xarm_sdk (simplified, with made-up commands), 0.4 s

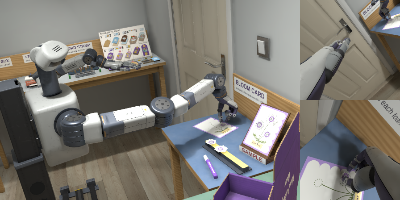R 771 -186 26, -26 3 -97, 96 -9 -26, 7, tips 15 31 124, 16 62 126, 6 44 74, -10 40 66, -22 39 60. L 477 303 193, 31 -14 -94, -85 40 -34, 29, tips 55 -104 74, 27 -143 97, 4 -153 102, -17 -145 97, -40 -123 85. Base. Camera -103 -1329 757, 37 85 -38, 88 -45 -13
right.set_servo_cartesian([771.4, -186.2, 26.4, -164.9, -0.4, 84.3])
right.set_gripper_position(59)
right.move_thumb(15.2, 31.3, 124.3)
right.move_index(15.6, 62.2, 125.7)
right.move_middle(6.2, 43.8, 74.2)
right.move_ring(-10.0, 40.4, 66.1)
right.move_little(-21.7, 38.7, 59.8)
left.set_servo_cartesian([476.9, 302.5, 193.5, -160.1, 0.1, -115.2])
left.set_gripper_position(257)
left.move_thumb(55.3, -104.2, 74.1)
left.move_index(26.8, -143.2, 96.8)
left.move_middle(4.4, -153.4, 102.1)
left.move_ring(-17.4, -144.5, 97.1)
left.move_little(-40.1, -122.8, 85.5)
base.move(0.0, 0.0, 0.0)

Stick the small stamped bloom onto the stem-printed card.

right.set_servo_cartesian([765.4, -188.6, 17.8, -164.9, -0.2, 83.9])
right.move_thumb(15.1, 31.7, 124.3)
right.move_index(15.5, 62.1, 125.7)
right.move_middle(6.0, 43.9, 73.6)
right.move_ring(-10.1, 40.8, 65.4)
right.move_little(-21.4, 38.7, 59.9)
left.set_servo_cartesian([477.1, 301.3, 194.0, -160.1, 0.1, -115.2])
left.move_thumb(55.3, -104.6, 74.3)
left.move_index(26.8, -143.0, 97.3)
left.move_middle(4.3, -153.5, 102.0)
left.move_ring(-18.0, -144.3, 97.4)
left.move_little(-40.2, -122.7, 85.5)
base.move(0.0, -0.1, 0.0)
